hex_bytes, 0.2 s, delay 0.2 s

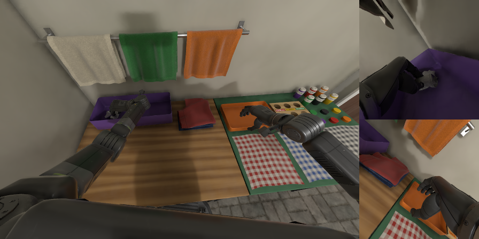R 314 475 350, -7 97 25, -25 -26 93, 56, tips 15 11 124, 21 82 125, 4 82 125, -13 82 122, -27 85 109. L -401 593 520, -57 82 7, 82 57 0, 5, tips 11 -32 125, 22 -50 126, 7 -54 128, -13 -48 122, -28 -49 109. Base. Head 5 52. Camera 1419, 0 80 60, 100 0 0

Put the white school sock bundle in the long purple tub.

8008008008008008006948008008008008008008008008008008008008008008007FA7F780D800800800FFF800800800800800800800800800800800800800800800800800800800800
